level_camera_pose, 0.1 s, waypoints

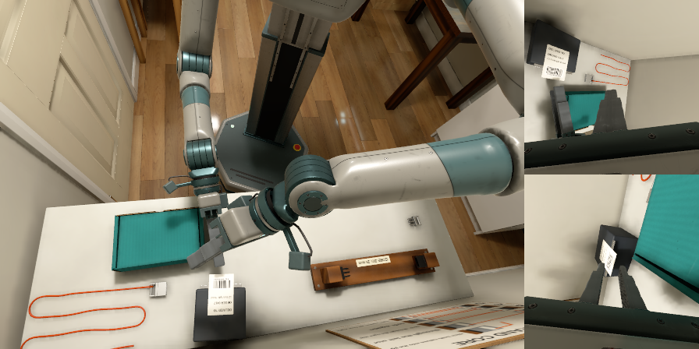R -4 687 73, 22 41 -89, -10 91 40, 28. L -42 515 51, -63 71 -33, -63 -71 -33, 0. Base. Camera 782, 14 90 40, 99 -15 0
R499672268522541411490591540028 L489629263437571467437429467000 B500500500

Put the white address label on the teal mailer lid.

R501674261522542412490591540026 L489629263438571467437429467000
